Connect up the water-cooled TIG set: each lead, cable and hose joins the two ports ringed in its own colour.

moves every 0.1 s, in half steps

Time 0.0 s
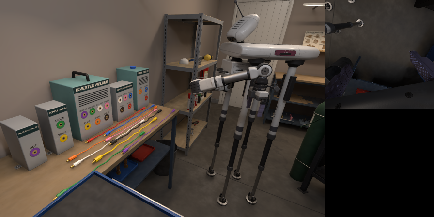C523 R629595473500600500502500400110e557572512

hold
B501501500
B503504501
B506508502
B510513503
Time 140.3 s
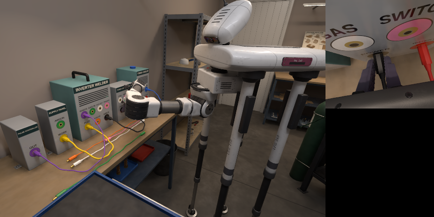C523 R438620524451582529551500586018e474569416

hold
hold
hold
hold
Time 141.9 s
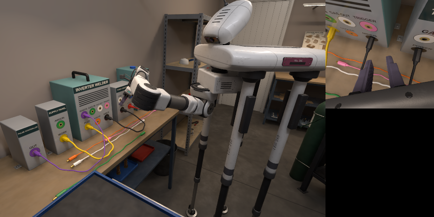C523 R438598498443582501502500600025e484554407

R480470428500462500500
R480470428500462500500
R479474429497462501500
R480484435497462501500
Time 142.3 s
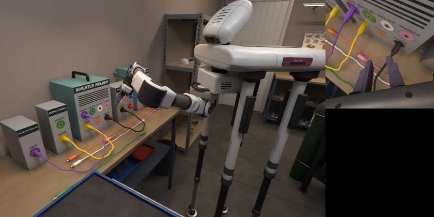C523 R434592483444582485474500597025e489550403

R484494441500462500500
R487510451500462500500
R490524459498462499500
R492542467498464499500
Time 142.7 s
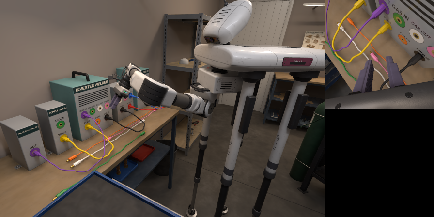C523 R431595472451582470448500585025e490548403

R494554475500464500500
R495566481500462500500
R497574486500462500500
R498580487498462499500
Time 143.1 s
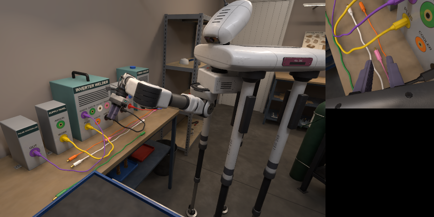C523 R430610468461582458426500568025e485552407

R500578488498464499500
R501564491499470502500
R501546494500478500500e485516514
R500524496500488500500e493502508
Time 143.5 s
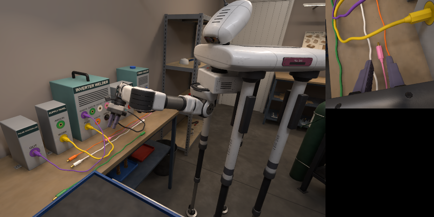C523 R430622466471582451414500552025e479558411

hold
hold
hold
R494508490500502500494
R489518479
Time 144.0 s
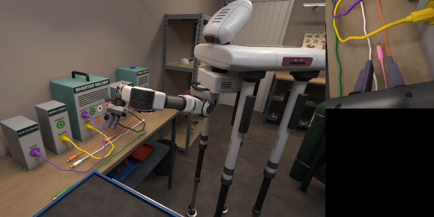C523 R429623466470582451414500552025e479558411

R483530469
R479538464
R486540473
R494538487
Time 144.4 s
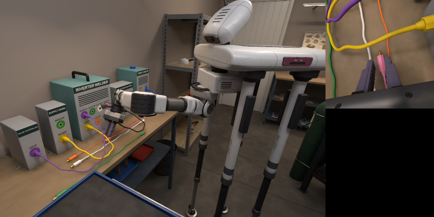C523 R426630459470582451414500552019e481561407

R500532496
R504524498
R503512499
hold
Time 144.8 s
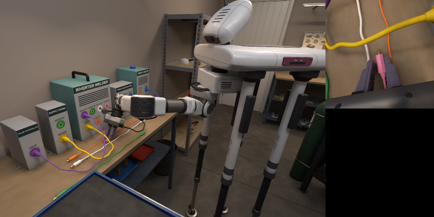C523 R426635459470582451414500552019e480564407

R500500500
hold
R500500500500500500481
hold
hold
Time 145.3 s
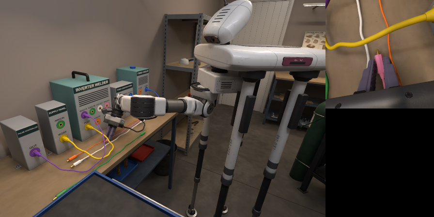C523 R426636459470582451414500552014e480564407

hold
hold
hold
R504486505
R507468511
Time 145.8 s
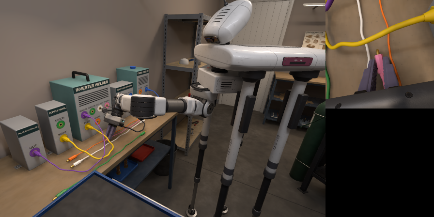C523 R426635459470582451414500552014e480563407

R509448517
R509432517500502500500
R500418504501508498500
R485410486500514500500
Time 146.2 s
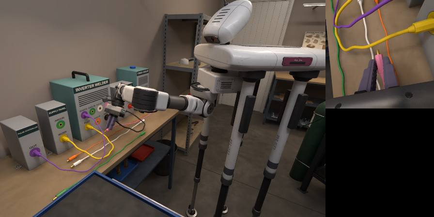C523 R427618461469582452417500555013e482556408

R473406470500518500500
R468406464500522500500
R465404461500522500500
R463404460500524500500
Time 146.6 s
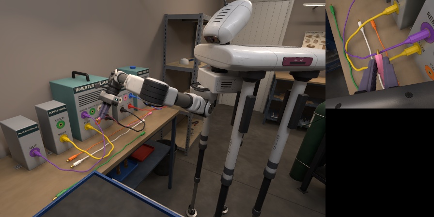C523 R420598454462582458426500568013e491547402

R462406461502524501500
R464406462502524501500e531488479
R464406462499524502500e517510480
R466412463499522502500e508512486
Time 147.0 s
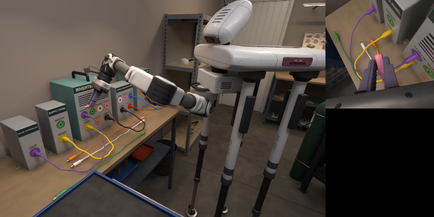C523 R413577445454582466440500580013e498545397

R479446476500512500500
hold
hold
R500502500
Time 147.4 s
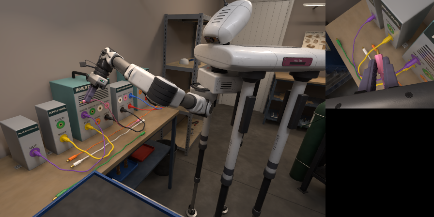C523 R411573443453582467442500582013e498545397

hold
hold
R484460484500510500500
R470422468500520500500
R470412464500524500500
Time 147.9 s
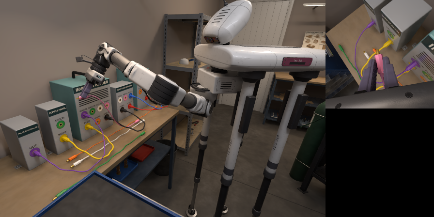C523 R408565440451582470448500585013e499543397

R478426471499524502500
R505468487501524503500
R540512503502526501500
R564546514500526500500
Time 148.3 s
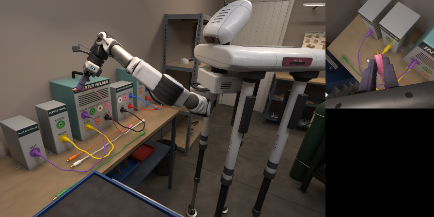C523 R409557437446582480465500594013e504544393

R576564522500526500500
R580572526501528498500
R580572526501528498500
R580570526501528498500
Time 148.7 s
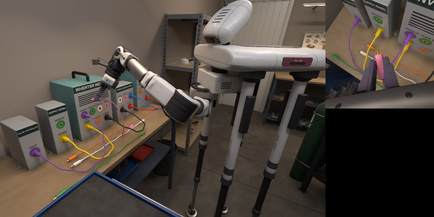C523 R425571442443582491484500599014e515554382

R580572526501528498500e543564463
R576574533501528498500
R569574541501528498500
R552572557500530500500
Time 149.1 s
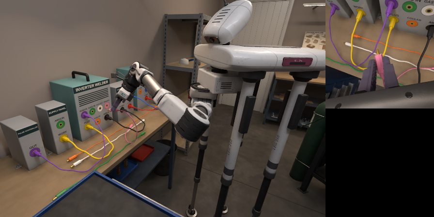C523 R442587449442582503505500600014e524567375

R529564573500530500500
R495548587501532498500
R466530596501532498500
R451518599500530500500
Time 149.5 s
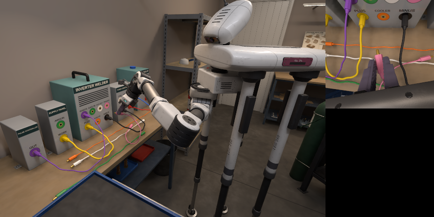C523 R442598467445582516528500596014e514572378

R446512596500528500500
R445508593500526500500
R447506589502526501500
R456504569502520501500
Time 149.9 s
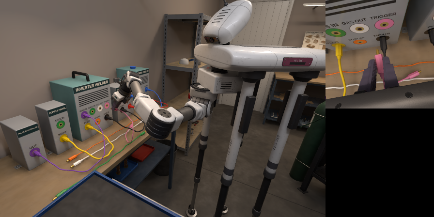C523 R432600484449582525545500590014e496572389

R471504545502514501500
R485500521
hold
hold
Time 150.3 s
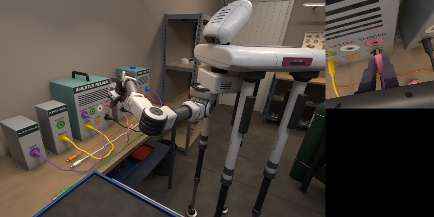C523 R427600493451582530552499585014e491573393

R501500498
R500500500
R491500504
R483500509
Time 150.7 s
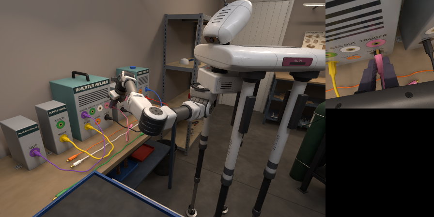C523 R426600493451582530552499585014e491573394

R482500510
R485500510
R487498506499500502500
R490498506
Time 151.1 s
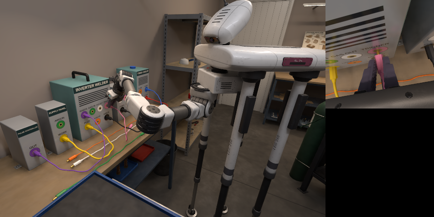C523 R423600495451582530552500585014e488572396

R492500505
hold
hold
hold
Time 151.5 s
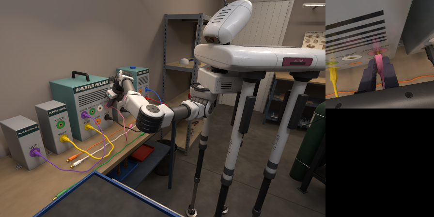C523 R422600495451582530552500585014e488572396

hold
R492500505
R486500508
R481500512
R478500513
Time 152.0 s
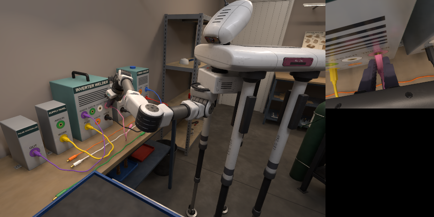C523 R421600496452583529552500585014e487571398

R476500513
R475500515
R473502514
hold
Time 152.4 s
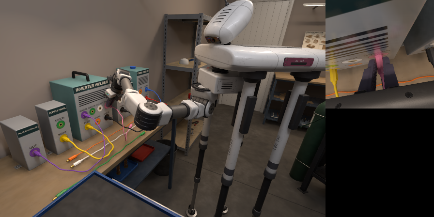C523 R421600496454584528552500586014e485570399

hold
R490500506
R501500498
R504500498
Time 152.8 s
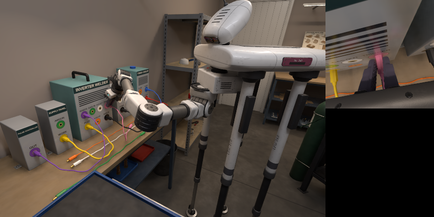C523 R421600496451582529552500586014e486571398

hold
hold
R502500501501502498510
hold
